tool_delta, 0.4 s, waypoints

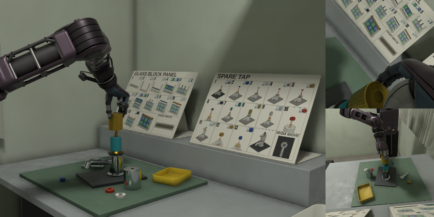R -159 169 1283, 0 100 0, 59 0 81, 41, tips 12 11 105, 19 65 105, 5 64 105, -9 36 47, -18 35 43. Camera 1202, 0 11 99, 100 -1 0

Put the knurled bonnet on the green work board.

R487516470500500501486t502524495i499487498m500488497r501499501l501499501
